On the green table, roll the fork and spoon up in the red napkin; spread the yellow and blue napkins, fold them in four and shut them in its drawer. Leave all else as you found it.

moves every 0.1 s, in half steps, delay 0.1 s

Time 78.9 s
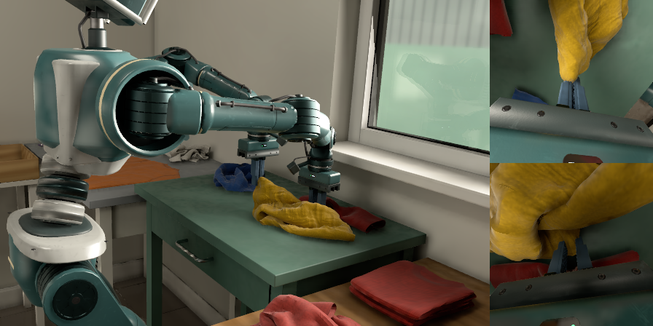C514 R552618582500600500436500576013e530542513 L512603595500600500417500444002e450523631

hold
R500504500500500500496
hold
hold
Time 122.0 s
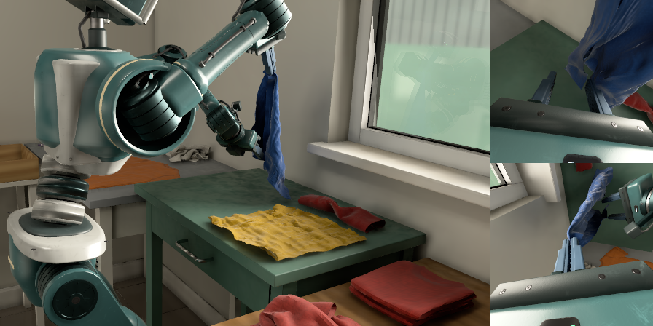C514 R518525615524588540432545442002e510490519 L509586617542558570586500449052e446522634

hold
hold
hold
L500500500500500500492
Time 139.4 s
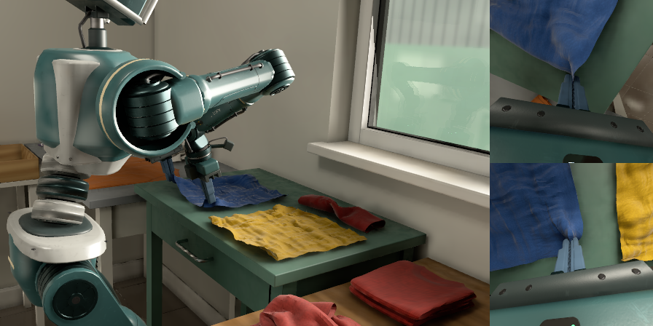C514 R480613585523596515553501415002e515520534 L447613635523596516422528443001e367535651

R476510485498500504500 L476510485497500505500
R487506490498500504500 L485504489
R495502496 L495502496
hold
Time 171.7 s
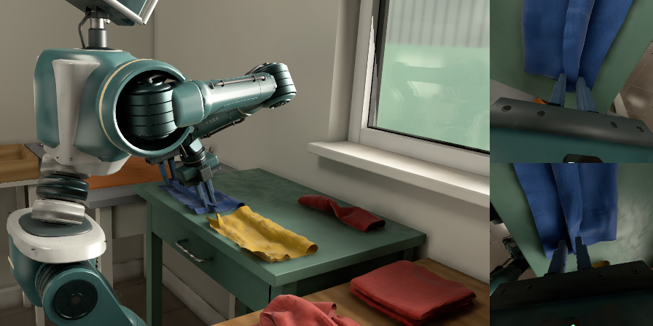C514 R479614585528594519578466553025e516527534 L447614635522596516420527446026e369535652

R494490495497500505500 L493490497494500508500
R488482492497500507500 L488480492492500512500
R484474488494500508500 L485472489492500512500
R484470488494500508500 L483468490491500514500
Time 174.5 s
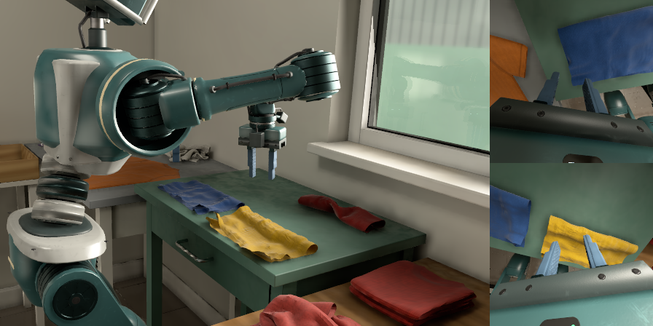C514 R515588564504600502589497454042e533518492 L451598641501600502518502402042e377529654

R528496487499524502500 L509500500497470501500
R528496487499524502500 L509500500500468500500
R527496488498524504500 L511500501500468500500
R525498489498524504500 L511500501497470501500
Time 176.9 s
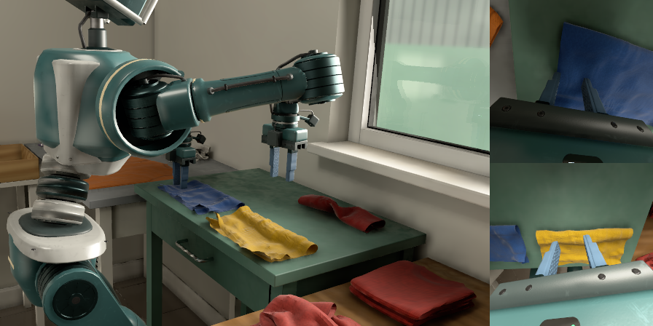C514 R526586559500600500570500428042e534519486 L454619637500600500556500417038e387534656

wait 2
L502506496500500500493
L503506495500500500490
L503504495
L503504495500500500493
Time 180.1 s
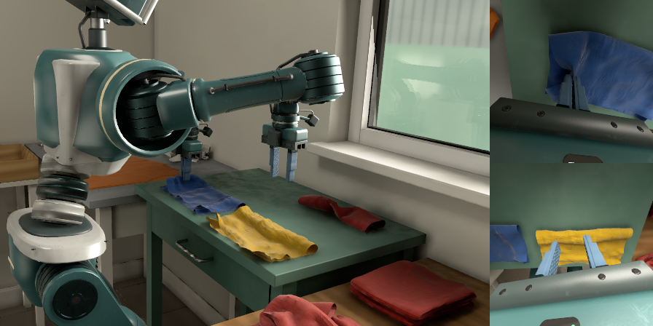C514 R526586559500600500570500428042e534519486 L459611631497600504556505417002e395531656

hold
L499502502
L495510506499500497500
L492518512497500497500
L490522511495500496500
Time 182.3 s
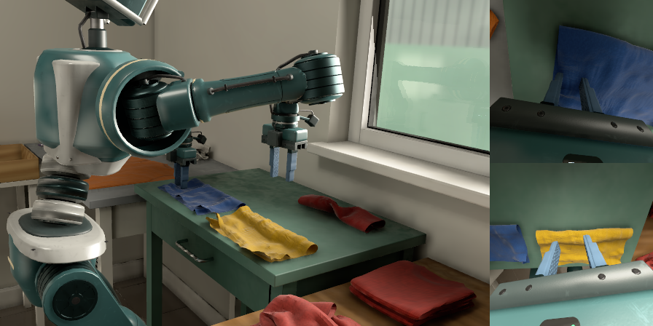C514 R526586559500600500570500428042e534519486 L455619636500600500556500417037e388534656

L496502509
L497502507
hold
hold
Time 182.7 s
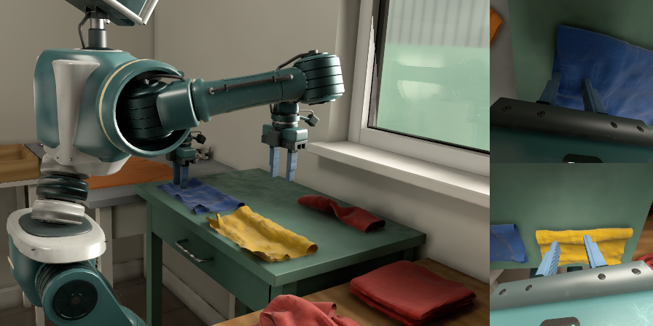C514 R526586559500600500570500428042e534519486 L454619637499600500556500417037e387534656

hold
L497490501
L497480501
L497478501
L498484504499500497503
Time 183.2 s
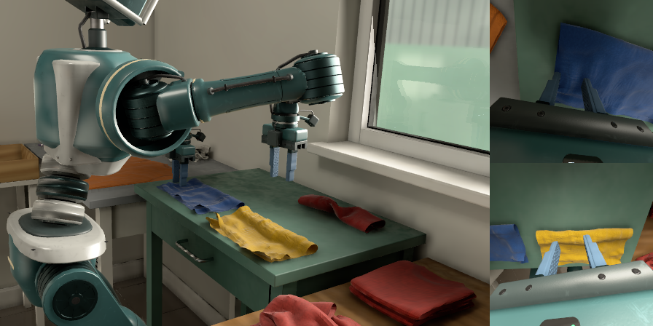C514 R526586559500600500570500428042e534519486 L453616638499600500556500417038e386533656

L497492505497500497500
L495498506494500495500
L492502507492500494500
L491504509492500494500
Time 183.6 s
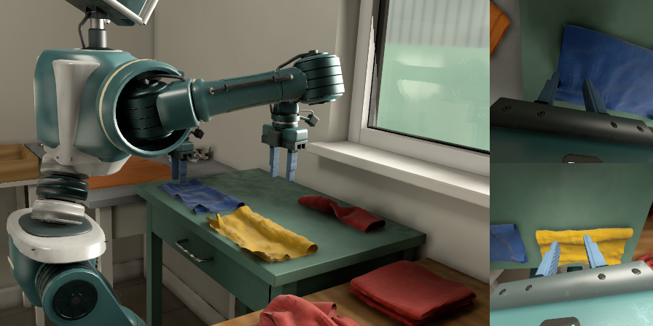C514 R526586559500600500570500428042e534519486 L452615639503600496556495417041e381534655

L495504506
L498502504498500499500
hold
hold
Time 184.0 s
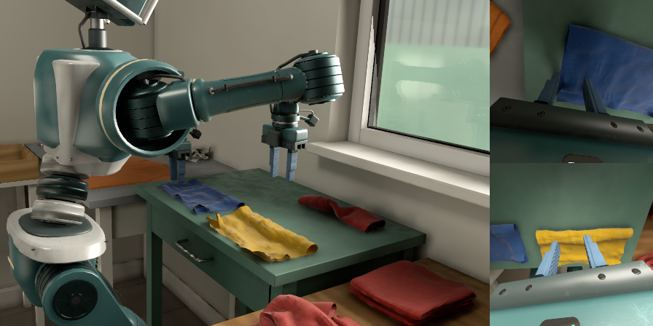C514 R526586559500600500570500428042e534519486 L452615640504600494556492417041e379534655

L503504499502500501497
L503506497
L503510497503500503500
L503510499
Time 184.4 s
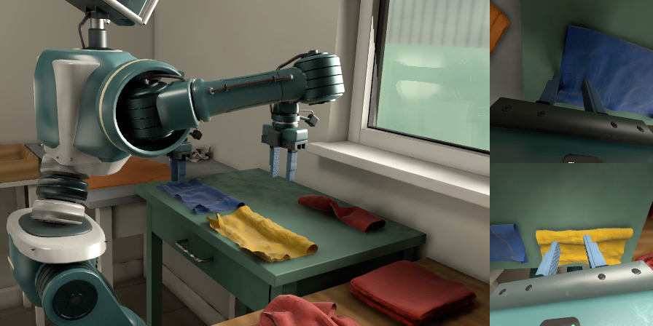C514 R526586559500600500570500428042e534519486 L452616640504600494556493417038e380534655

L503510499
L500510500502500501500
L500512500
L500510500
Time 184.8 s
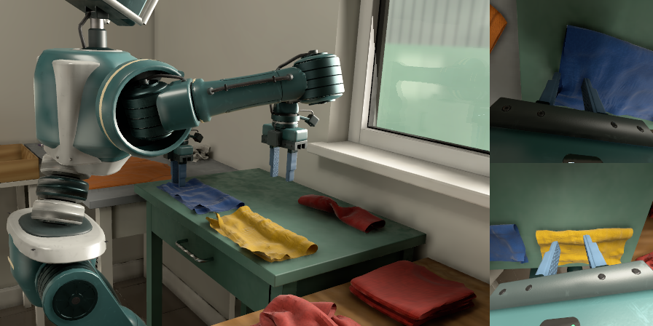C514 R526586559500600500570500428042e534519486 L452619639502600496556496417038e383535655

L500506500
hold
hold
L501506498498500499494
L502506496498500499490
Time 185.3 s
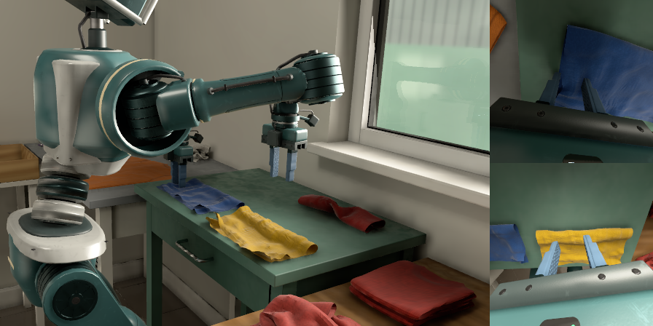C514 R526586559500600500570500428042e534519486 L453619639502600497556496417036e383535655

L503506495
L503506493498500499494
L503506493
L503506495500500500496
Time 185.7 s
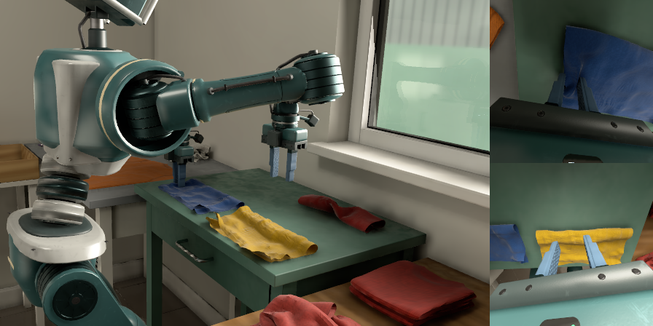C514 R526586559500600500570500428042e534519486 L453619639503600496556496417022e384535655

L503506495
L503506495497500501494
L503506493
L503506493498500499496
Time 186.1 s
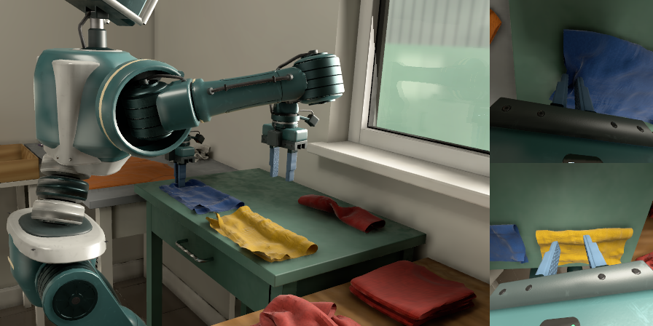C514 R526586559500600500570500428042e534519486 L454619638502600496556496417013e385535656

L502506492
L501506494500500500496
L501506494
L501506494499500502495
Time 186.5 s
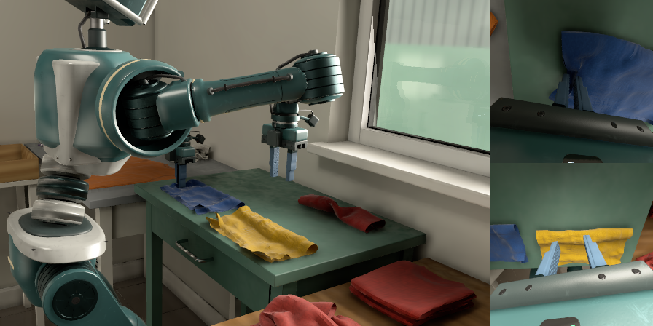C514 R526586559500600500570500428042e534519486 L455619637503600497556496417009e386535656

L503506495497500501495
L503506495
hold
hold
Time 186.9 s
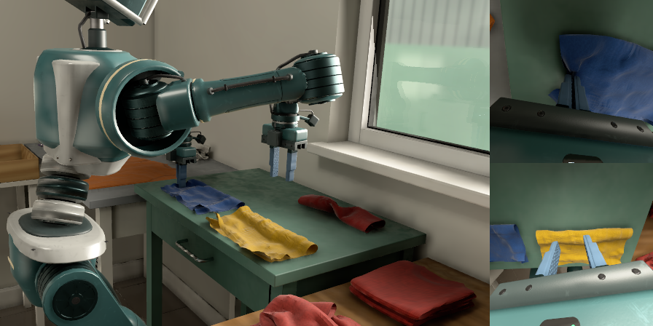C514 R526586559500600500570500428042e534519486 L455619636503600496556495417002e386535656

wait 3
R499500493500502500500 L500494496503500503500
R499502484500506500500 L501482494506500505500e515486500
R500504476500506500500 L506472492507500503500
R500504471500506500500 L507468490506500505500
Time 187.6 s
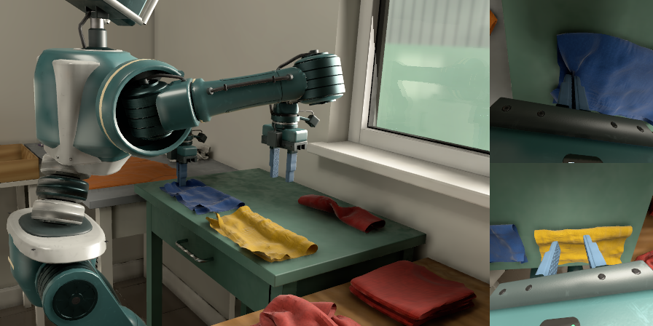C514 R526587557500600500568500426042e534519483 L456615635500600500556500417002e388533656

R500504467500506500500 L509468486506500505500
R502506463500506500500 L511466485508500506500
R504510458500506500500 L512464484510500507500
R507510452500508500500 L514460480510500507500
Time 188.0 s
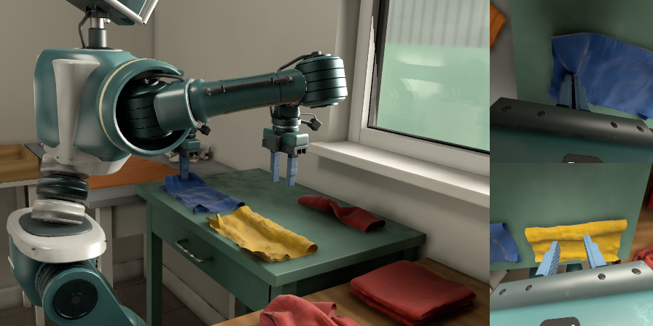C514 R526588549500600500564500423042e534520475 L458608632496600505556507417002e393530656

R507514446500508500500 L515458476512500508500
R510516441500506500500e489506442 L518458471512500508500
R511518439499506502500 L520464467511500510500e560470490
R511518443500506500496 L520470467511500510500
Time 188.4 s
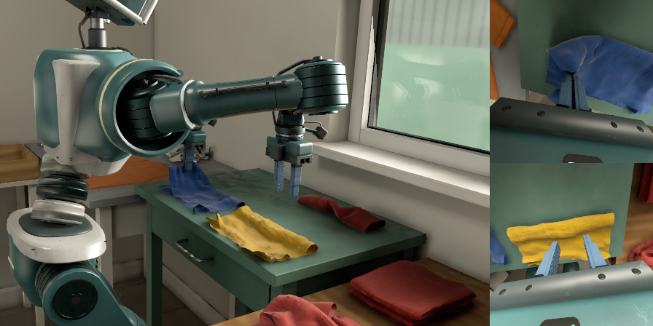C514 R528591537500600500560500420042e532521463 L461600626490599514555517418002e403525655

R509520447 L520476467514500509500
R509520451500504500500 L520480465514500509500
R510520454 L523484464513500510500
R509520456497504501500 L526486463511500510500
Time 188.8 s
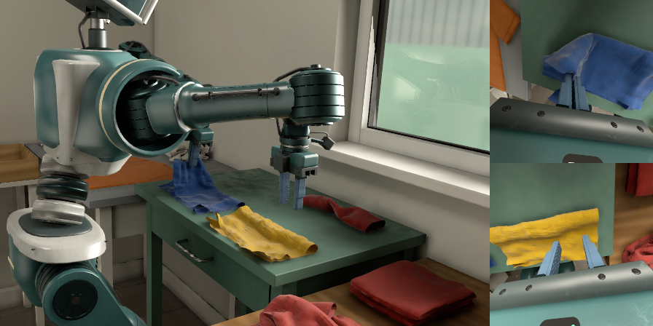C514 R530595528500600501558501419038e529524455 L465596620485596522554527420002e414521652

R508520459 L525490461512500508500
R508520464500502500500 L521494464512500508500
R506512478 L515498476508500506500
hold
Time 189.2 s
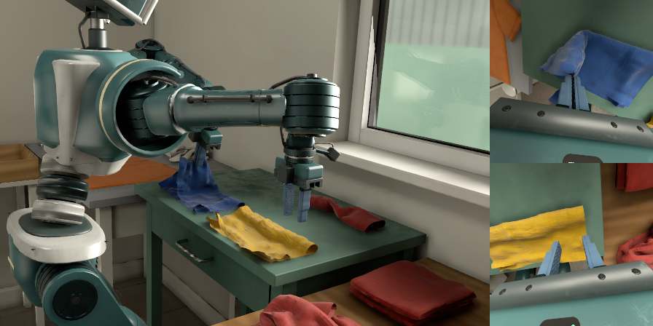C514 R532599520500600500557501418038e526528446 L470594612479593531552537423002e430519645

R500500500
hold
hold
R500500500
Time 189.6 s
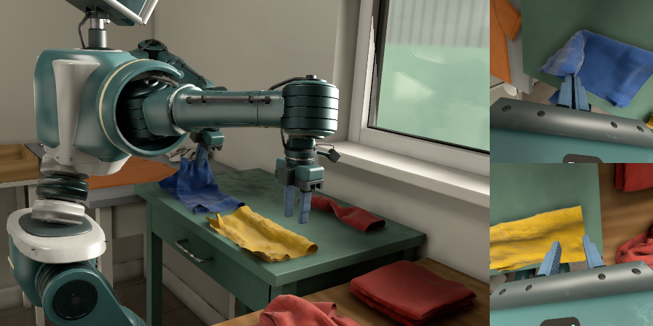C514 R532599520500600500557500418038e526528446 L470594612479593530552537423002e430519645

hold
hold
L511508481505500503500e534496478
L524516463510500507500
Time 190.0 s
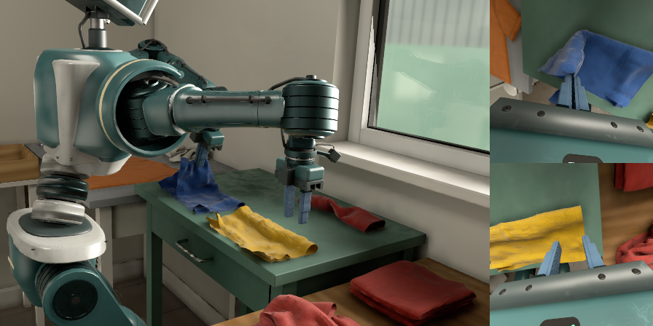C514 R532599520500600500557500418038e526528446 L470595611478592531552538424002e432519644

L530520454514500509500
L526522457512500508500
L522522462512500508500
L520522465512500508500
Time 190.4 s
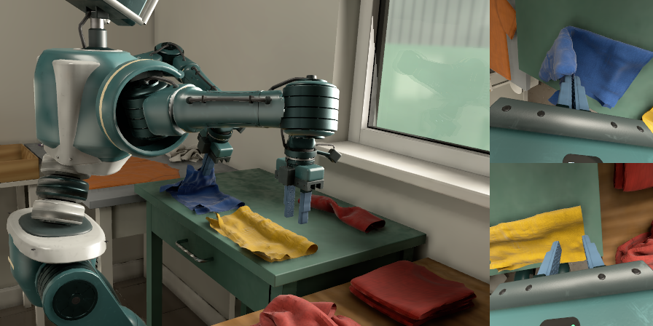C514 R532599520500600500557500418038e526528446 L476599602473588540549548428002e447521634

L520524467510500507500
L518524471506500505500
L516526474506502505500
L515526476506502505500
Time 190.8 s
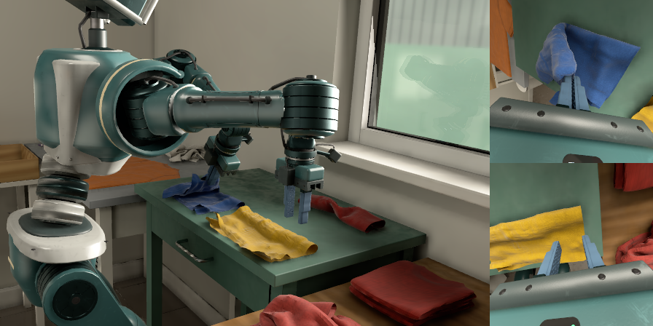C514 R532599520500600500557500418038e526528446 L480604596469584545547555431002e455526625

L513528477507500503500
L512526479507500503500
L510528483506500505500
L509526486506500505500
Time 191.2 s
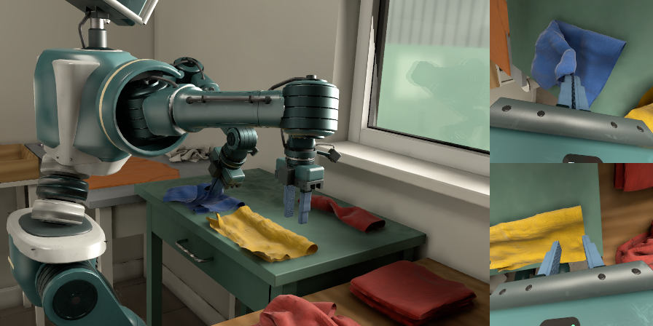C514 R532599520500600500557500418038e526528446 L482610591466580549545560434002e461531618

L505518494
L502506496
hold
hold
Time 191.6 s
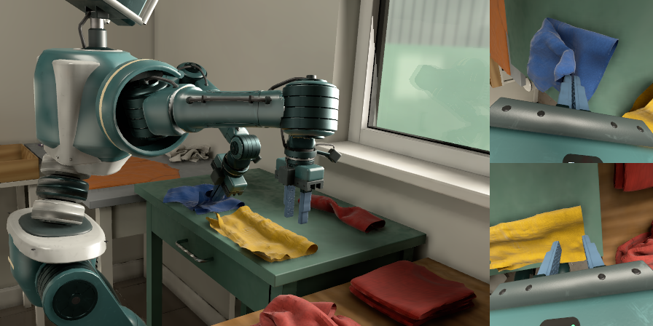C514 R532599520500600500557500418038e526528446 L483612590465579551544562435002e462533616

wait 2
L505504498
L511508496500500500520
L509506495
L505500498
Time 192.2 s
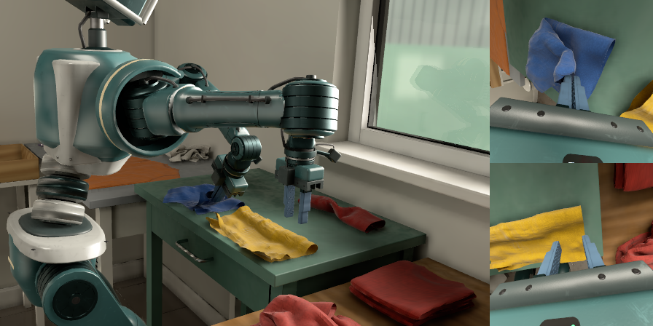C514 R532599520500600500557500418038e526528446 L484613589465579551544561435008e463534615

L501498498
L501498498e503490495
L505494494e504490491
L510488489
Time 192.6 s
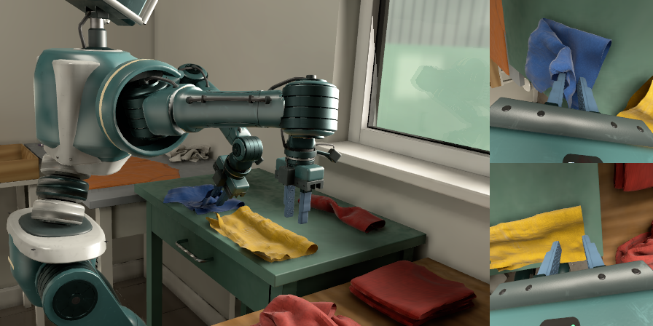C514 R532599520500600500557500418038e526528446 L485613589465579551544562435022e464533614

L511482481
L514476480
L514472480
L511470485499500497512
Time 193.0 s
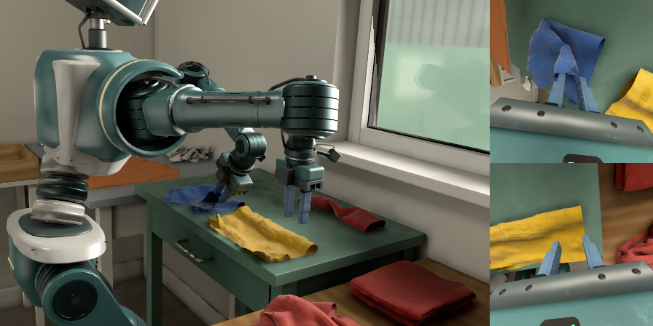C514 R532599520500600500557500418038e526528446 L487609585465579551544562435022e465532611

L510470493492500490500
L506472501482502483500
L502470505475502478500
L498468508473502477500
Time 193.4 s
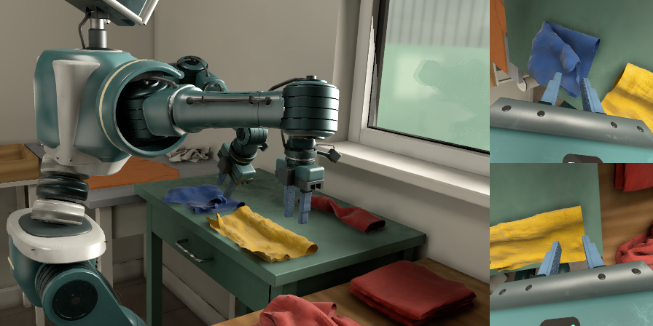C514 R532599520500600500557500418038e526528446 L489602584473586544548552429034e460526618

L498464514476502476500
L495462520476502476500
L491460524475502478500
L490462526477502478500
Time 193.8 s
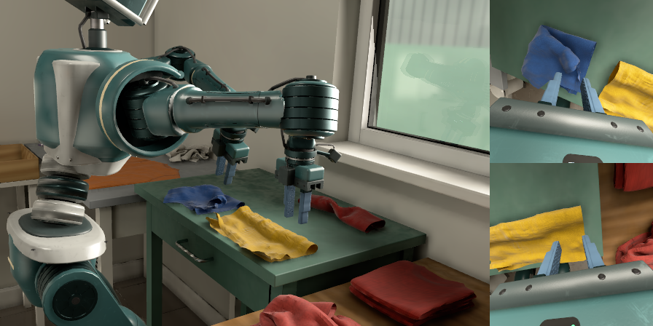C514 R532599520500600500557500418038e526528446 L488595587489596527554529421034e448521632

L493474519486500487500e454484538
L497490507494500495500
hold
hold
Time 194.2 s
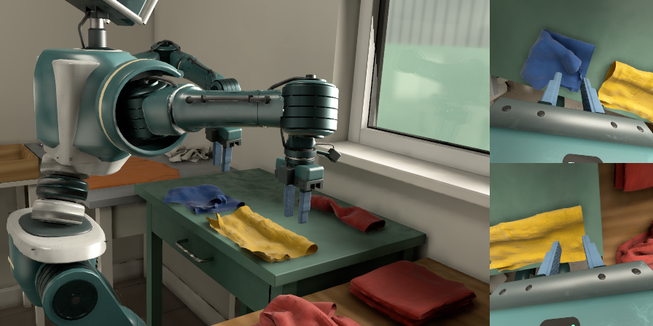C514 R532599520500600500557500418038e526528446 L487590590498598518556517419034e442519638

L494510504498486499497
L489518506493472497500
L486524507491466496500
L486526507489466495500
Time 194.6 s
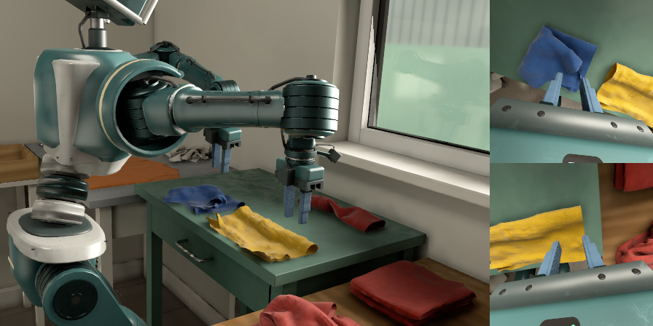C514 R532599520500600500557500418038e526528446 L485593591497599515566513426031e439522640

L487526505489466495500
L489526506491468496500
L489528504491468496500
L490528502491466496500
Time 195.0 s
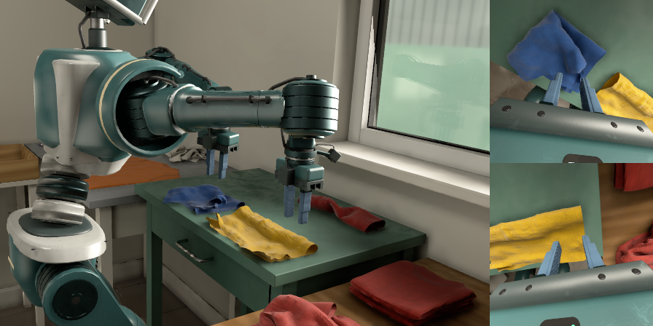C514 R532599520500600500557500418038e526528446 L483598592497600507582506443031e435526644

L492528503489466495500
L495530502491468496500e484516510
L493534501495474497500
L493534501499482497500
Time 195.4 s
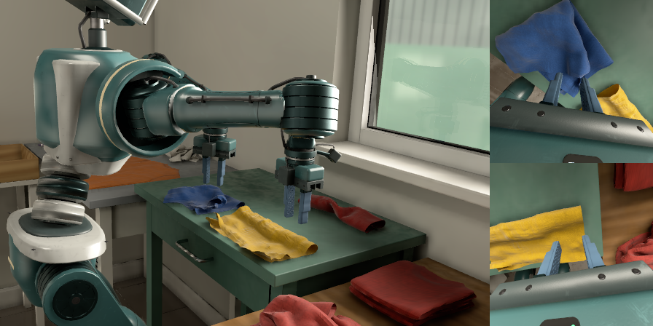C514 R532599520500600500557500418038e526528446 L481604593499600500592501462031e432529646

L495536502500484500500
L496540500500484500500
L497536501500484500500
L496530500500486500500
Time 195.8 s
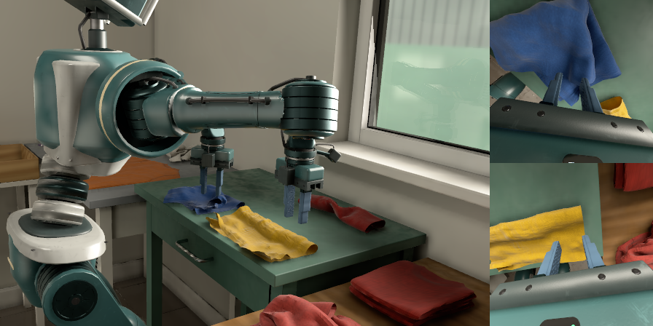C514 R532599520500600500557500418038e526528446 L480612593500600500597500476031e432535646

L497524501
L500520500
L502514501
L500510500
